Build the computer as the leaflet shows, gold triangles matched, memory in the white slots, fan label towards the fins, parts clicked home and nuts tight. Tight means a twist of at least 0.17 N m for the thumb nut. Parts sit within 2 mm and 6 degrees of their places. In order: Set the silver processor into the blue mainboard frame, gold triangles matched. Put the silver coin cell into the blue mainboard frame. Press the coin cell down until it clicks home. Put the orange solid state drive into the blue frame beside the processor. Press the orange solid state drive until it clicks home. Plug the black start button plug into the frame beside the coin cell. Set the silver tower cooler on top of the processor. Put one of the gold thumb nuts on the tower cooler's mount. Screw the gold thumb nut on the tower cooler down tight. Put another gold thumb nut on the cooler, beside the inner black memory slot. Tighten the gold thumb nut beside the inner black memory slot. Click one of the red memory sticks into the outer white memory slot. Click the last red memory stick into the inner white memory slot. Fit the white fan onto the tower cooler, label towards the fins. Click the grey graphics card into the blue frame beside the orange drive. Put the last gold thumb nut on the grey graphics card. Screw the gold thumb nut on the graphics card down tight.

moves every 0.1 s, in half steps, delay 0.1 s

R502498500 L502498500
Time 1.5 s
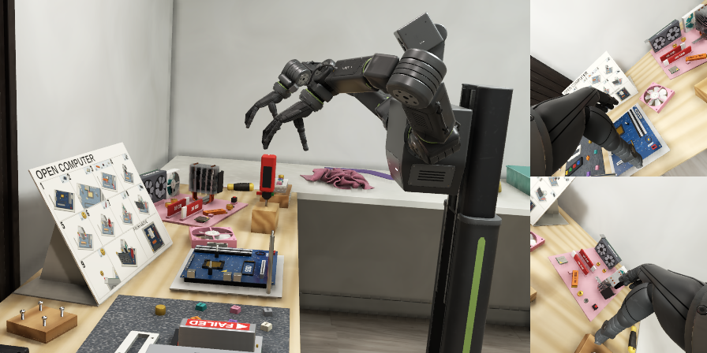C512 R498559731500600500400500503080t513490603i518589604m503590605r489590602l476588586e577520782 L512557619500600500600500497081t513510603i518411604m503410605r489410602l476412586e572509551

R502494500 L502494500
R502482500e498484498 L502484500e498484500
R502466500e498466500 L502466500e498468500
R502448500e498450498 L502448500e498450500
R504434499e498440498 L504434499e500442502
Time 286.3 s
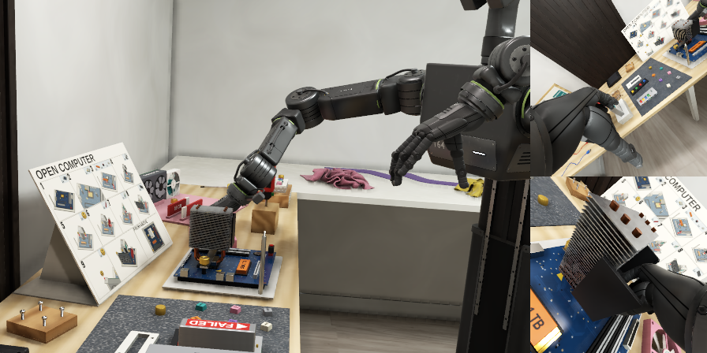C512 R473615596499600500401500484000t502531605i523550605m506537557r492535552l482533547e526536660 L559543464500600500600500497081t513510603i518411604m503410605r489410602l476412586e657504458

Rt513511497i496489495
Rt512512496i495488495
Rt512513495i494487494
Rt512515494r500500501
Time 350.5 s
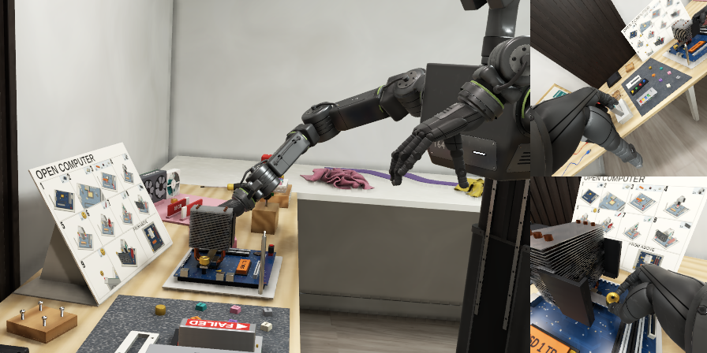C512 R473615597495582444400499509005t513528603i513554605m506538553r491536547l482535543e540547673 L559543464500600500600500497081t513510603i518411604m503410605r489410602l476412586e656504458

R502498501
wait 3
Rt509536479i510462476
Rt505519493i504479492
Rt500499500i500500501
Ri500501500
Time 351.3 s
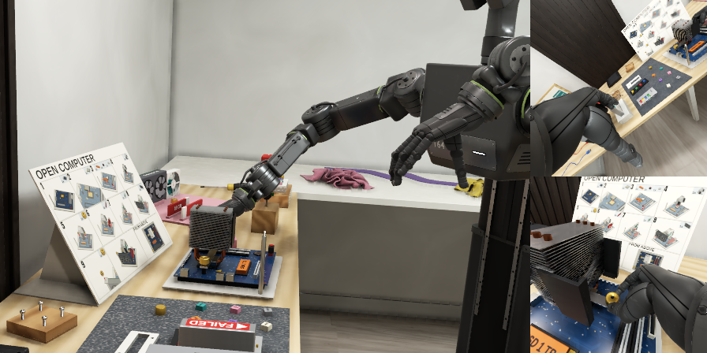C512 R473615597495582444400499509006t514527604i515554605m506538553r491536547l482535543e540546674 L559543464500600500600500497081t513510603i518411604m503410605r489410602l476412586e657504458

Rt500499499i499502499
Rt500499499i499502499
Rt500498500i499503500
Rt500491500i499507500m500499504r500499503l500499502
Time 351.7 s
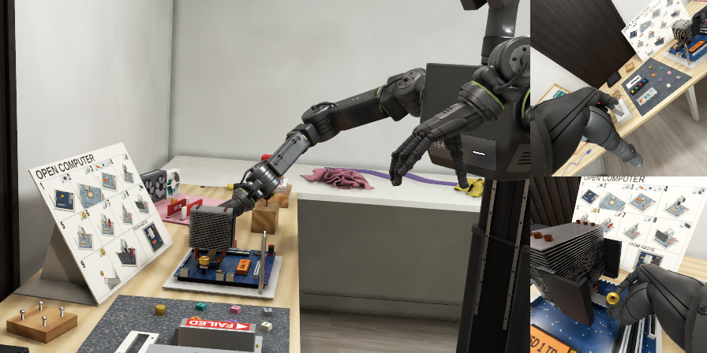C512 R473615597495582443400499509010t513525603i513557605m506538553r491536547l482535543e540546674 L559543464500600500600500497081t513510603i518411604m503410605r489410602l476412586e657504458

Rt500492501i500505500m500498506l500499504
Rt500494501i500502500m500498506r500498504l501498504
Rm499500505r500499504l500500502
Rm499501504r500499504l501499502
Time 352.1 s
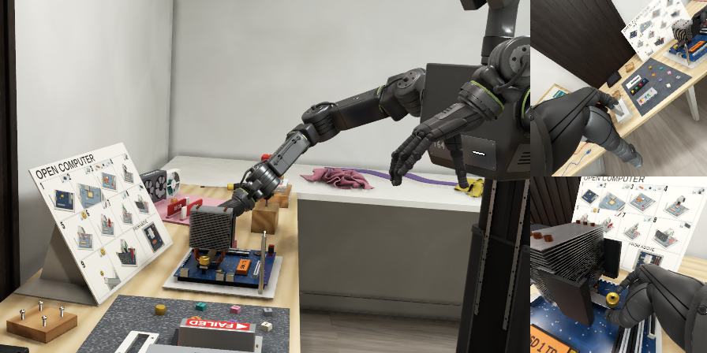C512 R473615597495582443400499509019t513517604i513562605m506536559r491534551l482533547e540546674 L559543464500600500600500497081t513510603i518411604m503410605r489410602l476412586e657504458

Rr500500504l500499502
Rm500500502r500500502
Rr500500501l500500501
Rl500501501
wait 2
R501494498
R500488496
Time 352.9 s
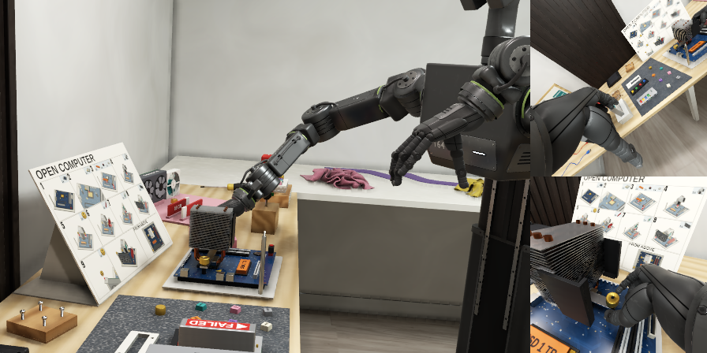C512 R473615597495582443400500509020t513517604i513562605m505536562r492534555l482533550e540546674 L559543464500600500600500497081t513510603i518411604m503410605r489410602l476412586e657504458

R499474497
R497456503503500499500
R485442526516506498500
R467436556534514496500
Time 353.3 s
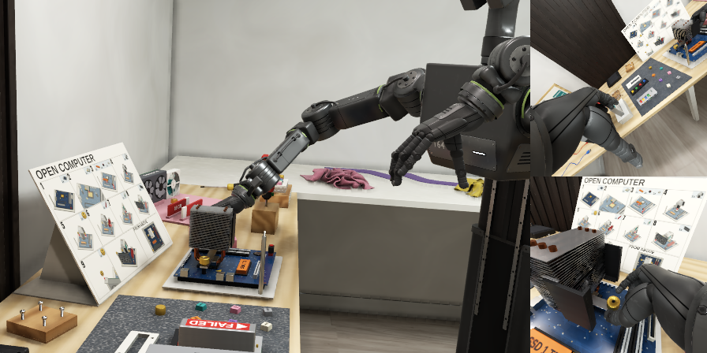C512 R472612597495583444400500509020t513517604i513562605m505536562r492534555l482533550e539545674 L559543464500600500600500497081t513510603i518411604m503410605r489410602l476412586e657504458

R454442581548520494500
R445450598554524490500
R443458604555524488500
R440464605555526486500
